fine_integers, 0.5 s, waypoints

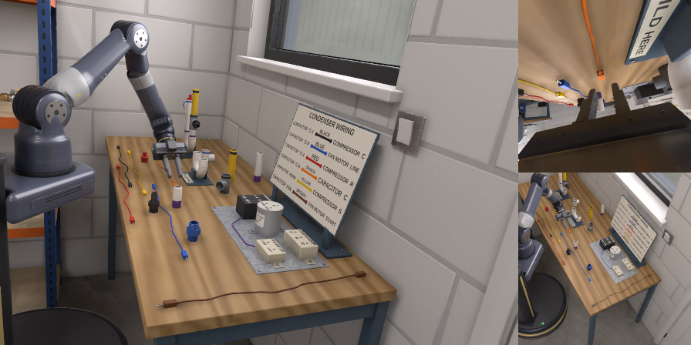R 416 -209 46, -47 -60 -64, 78 -63 1, 28. Base. Camera -786 -927 517, 90 31 -30, 36 -93 12
41634,-20929,4591,23070,10949,-10638,2796,0,0,0

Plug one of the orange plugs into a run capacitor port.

41248,-21270,1515,23077,10944,-10635,2496,-23,-1,-2
